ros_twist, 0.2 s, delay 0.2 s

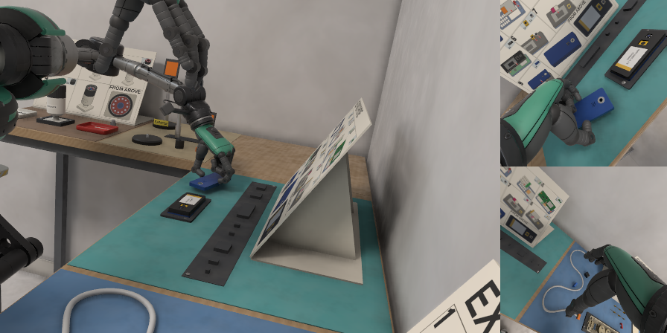R 480 -188 307, 0 0 -100, 100 0 0, 96, tips 15 -12 123, 21 106 124, 4 106 125, -13 107 122, -28 104 102. L 482 308 15, 0 -1 -100, -91 42 0, 26, tips 16 -18 107, 16 -76 108, 7 -44 70, -10 -40 62, -21 -39 56. Base. Camera 666 -713 359, -9 96 -27, 98 13 14

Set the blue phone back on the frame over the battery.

right_twist: {linear: {x: 0.000, y: 0.000, z: 0.000}, angular: {x: 0.00, y: 0.00, z: 0.00}}
right_gripper: {position: 0.096}
right_thumb: {thumb_x: 0.000, thumb_y: 0.000, thumb_z: 0.000}
right_index: {index_x: 0.000, index_y: 0.000, index_z: 0.000}
right_middle: {middle_x: 0.000, middle_y: 0.000, middle_z: 0.000}
right_ring: {ring_x: 0.000, ring_y: 0.000, ring_z: 0.000}
right_little: {little_x: 0.000, little_y: 0.000, little_z: 0.000}
left_twist: {linear: {x: -0.022, y: -0.261, z: 0.037}, angular: {x: -0.10, y: 0.00, z: 0.59}}
left_gripper: {position: 0.012}
left_thumb: {thumb_x: 0.000, thumb_y: -0.010, thumb_z: 0.000}
left_index: {index_x: 0.001, index_y: 0.010, index_z: 0.000}
left_middle: {middle_x: 0.000, middle_y: 0.000, middle_z: -0.014}
left_ring: {ring_x: 0.001, ring_y: -0.005, ring_z: -0.015}
left_little: {little_x: -0.002, little_y: -0.003, little_z: -0.006}
cmd_vel: {linear: {x: 0.000, y: 0.000}, angular: {z: 0.00}}
